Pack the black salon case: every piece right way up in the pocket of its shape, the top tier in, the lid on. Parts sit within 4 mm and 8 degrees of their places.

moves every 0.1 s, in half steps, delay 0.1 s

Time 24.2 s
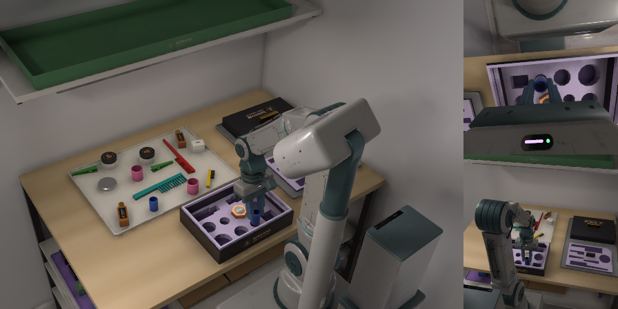C538 R533766519513598484421500439026e563651473

R501512502
R501512502
R500512500
R500512500
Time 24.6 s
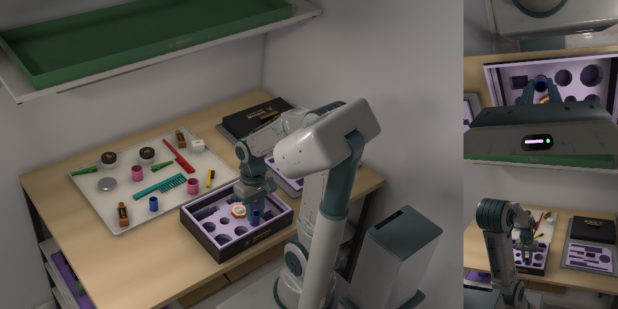C538 R533768519513598484421500439026e562651474

R500514500
R500512500
R500508500
R500504500
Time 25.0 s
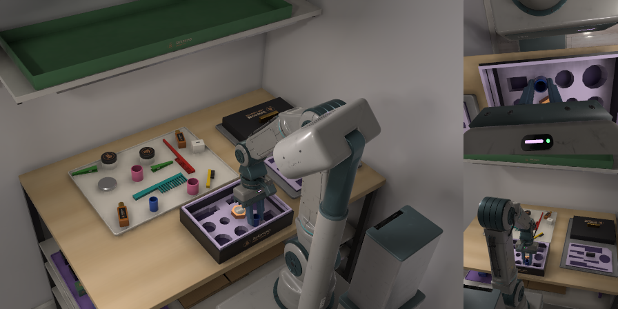C538 R533771519513598484421500439026e561651476

hold
hold
R500500500500500500510
R500500500500500500509
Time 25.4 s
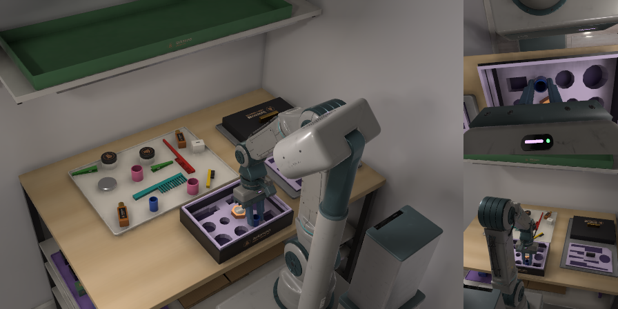C538 R533771519513598484421500439026e561651477

R500498500
R500484500
R500462500
R489442509
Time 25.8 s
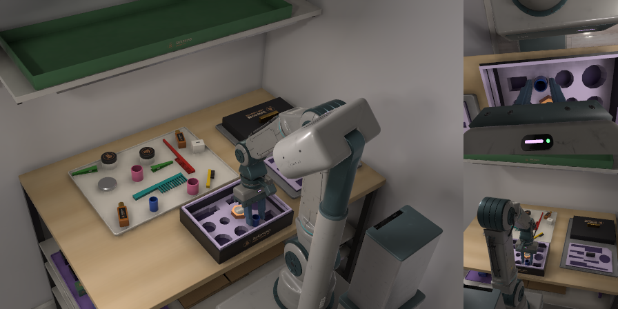C538 R533769519513598484421500439035e561651476

R473430520
R447446540
R427474554500502500507
R412496564497504499500
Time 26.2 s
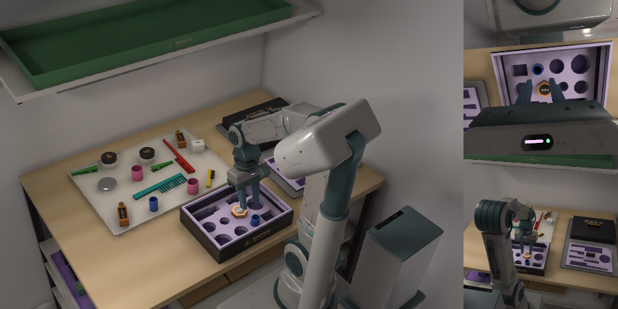C538 R526757524513598484421500439037e563651473

R409502566497504499505
R411500565500504500500
R411500565501504502503
R411500565501504502500
